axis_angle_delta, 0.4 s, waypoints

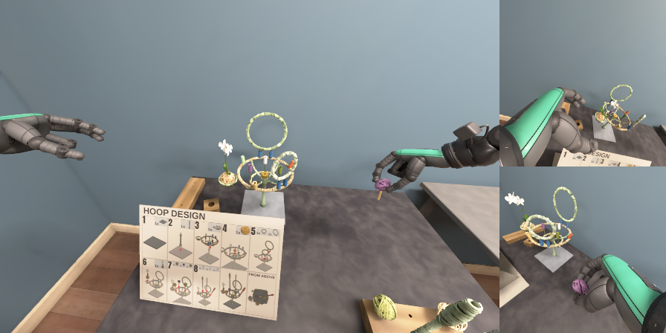R 529 -317 331, -16 41 -90, 95 32 -2, 25, tips 15 26 125, 24 66 125, 7 67 126, -10 41 64, -21 40 58. L 408 382 484, 29 -80 -53, -94 -34 0, 76, tips 15 -1 124, 24 -92 125, 6 -93 125, -10 -40 66, -21 -39 60. Base. Head 6 32. Camera 118 10 658, 81 9 -58, 11 -99 -1

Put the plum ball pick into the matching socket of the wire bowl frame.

right position: 0.0 5.0 8.7; rotation: 0.04 0.01 -1.00 8.0; gripper: 1.0; thumb: 0.0 0.3 0.0; index: 0.0 0.0 0.0; middle: 0.0 -0.2 -0.1; ring: 0.0 0.0 0.0; little: 0.0 0.0 0.0
left position: 0.0 0.0 0.0; rotation: -0.55 0.82 0.15 0.5; gripper: 7.5; index: 0.0 0.0 0.0; middle: 0.0 0.0 0.0; ring: 0.0 0.0 0.0; little: 0.0 0.0 -0.1
base: 0.0 0.1 0.0
